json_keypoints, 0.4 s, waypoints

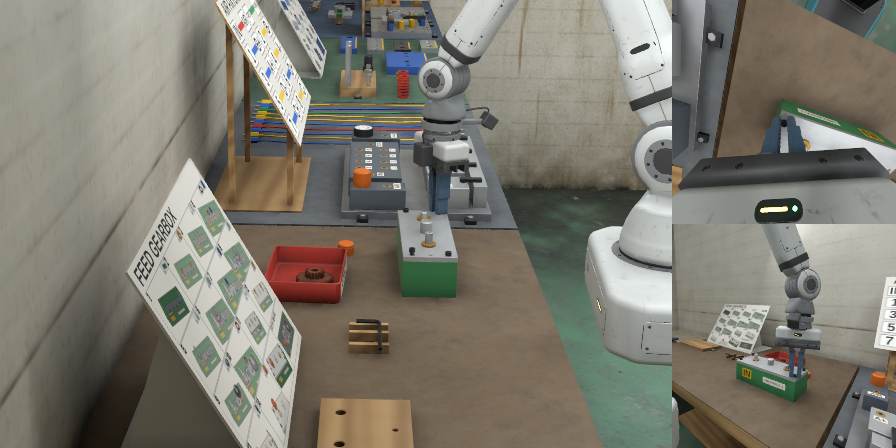R 413 -176 79, 0 0 -100, -50 87 0, 9. Base. Camera 408 1660 672, 9 -94 -33, -99 -10 1
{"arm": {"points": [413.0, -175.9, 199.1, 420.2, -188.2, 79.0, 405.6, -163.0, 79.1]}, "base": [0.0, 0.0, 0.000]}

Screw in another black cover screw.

{"arm": {"points": [414.0, -176.0, 198.9, 411.7, -185.2, 78.8, 416.3, -165.8, 78.9]}, "base": [-0.2, 0.0, 0.000]}
